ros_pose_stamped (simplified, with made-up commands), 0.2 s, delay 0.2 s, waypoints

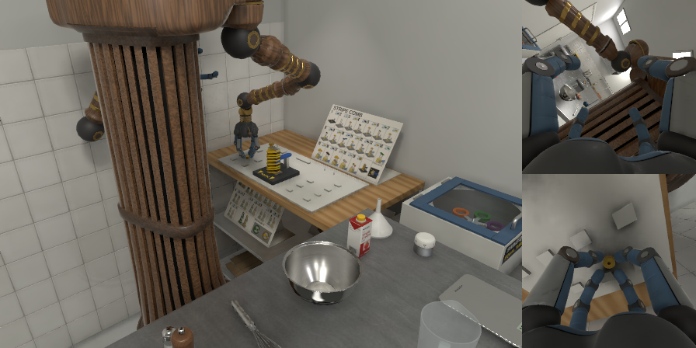R 564 79 902, 0 0 -100, 3 100 0, 35, tips 0 -27 179, 27 0 179, 0 28 179, -27 1 178. L 258 94 1385, -25 -92 30, 38 19 90, 138, tips 0 79 179, 78 0 179, 0 -79 179, -78 0 179. Base. Camera -1030 -998 1714, 76 48 -44, 52 -85 -2
right_pose: {position: {x: 0.5637, y: 0.0793, z: 0.9016}, orientation: {x: -0.016, y: -1.000, z: -0.001, w: 0.002}}
right_gripper: {position: 0.0352}
right_thumb: {thumb_x: 0.0000, thumb_y: -0.0272, thumb_z: 0.1787}
right_index: {index_x: 0.0272, index_y: -0.0002, index_z: 0.1790}
right_middle: {middle_x: 0.0002, middle_y: 0.0275, middle_z: 0.1786}
right_ring: {ring_x: -0.0273, ring_y: 0.0005, ring_z: 0.1784}
left_pose: {position: {x: 0.2581, y: 0.0943, z: 1.3850}, orientation: {x: 0.590, y: 0.017, z: -0.235, w: 0.772}}
left_gripper: {position: 0.1379}
left_thumb: {thumb_x: 0.0000, thumb_y: 0.0789, thumb_z: 0.1790}
left_index: {index_x: 0.0782, index_y: 0.0000, index_z: 0.1787}
left_middle: {middle_x: 0.0000, middle_y: -0.0786, middle_z: 0.1789}
left_ring: {ring_x: -0.0782, ring_y: 0.0000, ring_z: 0.1787}
base: {forward: 0.0000, left: 0.0000, turn_left: 0.000}

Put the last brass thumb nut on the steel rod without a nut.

right_pose: {position: {x: 0.5638, y: 0.0790, z: 0.8913}, orientation: {x: -0.020, y: -1.000, z: -0.001, w: 0.000}}
right_gripper: {position: 0.0228}
right_thumb: {thumb_x: 0.0000, thumb_y: -0.0198, thumb_z: 0.1788}
right_index: {index_x: 0.0192, index_y: -0.0002, index_z: 0.1782}
right_middle: {middle_x: 0.0002, middle_y: 0.0210, middle_z: 0.1788}
right_ring: {ring_x: -0.0219, ring_y: -0.0001, ring_z: 0.1785}
left_pose: {position: {x: 0.2582, y: 0.0943, z: 1.3850}, orientation: {x: 0.591, y: 0.017, z: -0.235, w: 0.772}}
left_gripper: {position: 0.1374}
left_thumb: {thumb_x: 0.0000, thumb_y: 0.0786, thumb_z: 0.1790}
left_index: {index_x: 0.0786, index_y: 0.0000, index_z: 0.1787}
left_middle: {middle_x: 0.0000, middle_y: -0.0785, middle_z: 0.1787}
left_ring: {ring_x: -0.0786, ring_y: 0.0000, ring_z: 0.1787}
base: {forward: 0.0003, left: -0.0002, turn_left: 0.000}
